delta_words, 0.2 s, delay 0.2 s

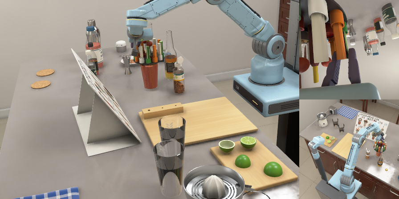R -111 492 1602, -17 75 65, -97 -1 -24, 17. Base. Camera 714, -3 43 90, 100 8 0

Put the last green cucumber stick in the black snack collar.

R right 11 up 25 near 21 tipnear 1 B500500500
